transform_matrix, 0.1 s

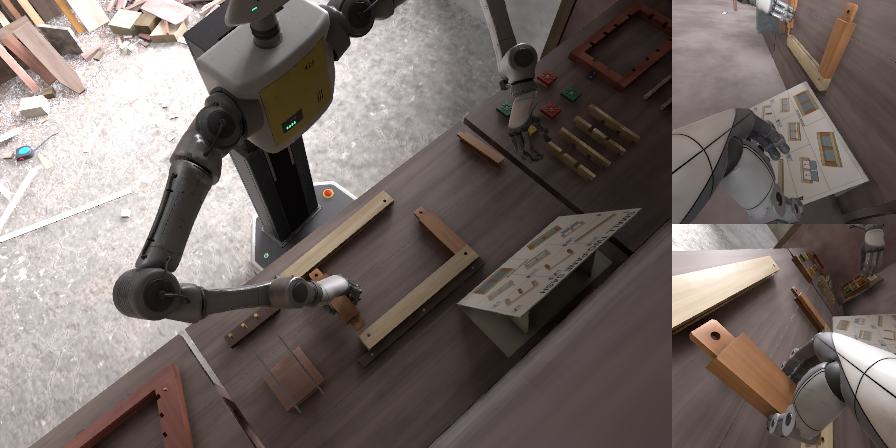R 456 -260 42, 26 -4 -97, 16 99 0, 41, tips 14 21 134, 25 78 136, 6 79 135, -11 79 131. L 627 368 232, 78 6 -62, -8 100 0, 59, tips 12 -13 134, 25 -88 136, 6 -88 135, -11 -89 131. Base. Camera 825 -526 1388, -36 29 -89, 74 67 -8
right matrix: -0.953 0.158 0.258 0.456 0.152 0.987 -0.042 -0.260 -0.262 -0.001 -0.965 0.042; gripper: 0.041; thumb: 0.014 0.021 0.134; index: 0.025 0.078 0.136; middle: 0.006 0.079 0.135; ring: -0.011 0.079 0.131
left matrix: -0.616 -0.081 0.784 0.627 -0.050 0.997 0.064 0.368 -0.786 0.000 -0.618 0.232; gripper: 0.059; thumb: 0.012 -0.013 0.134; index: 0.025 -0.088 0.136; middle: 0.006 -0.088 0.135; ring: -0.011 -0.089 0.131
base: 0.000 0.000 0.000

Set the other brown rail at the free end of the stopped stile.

right matrix: -0.953 0.158 0.257 0.455 0.152 0.987 -0.044 -0.261 -0.260 -0.003 -0.966 0.024; gripper: 0.026; thumb: 0.016 0.056 0.123; index: 0.024 0.059 0.131; middle: 0.006 0.068 0.132; ring: -0.011 0.075 0.130
left matrix: -0.616 -0.082 0.784 0.627 -0.050 0.997 0.065 0.369 -0.786 0.001 -0.618 0.232; index: 0.025 -0.089 0.136; ring: -0.011 -0.088 0.131
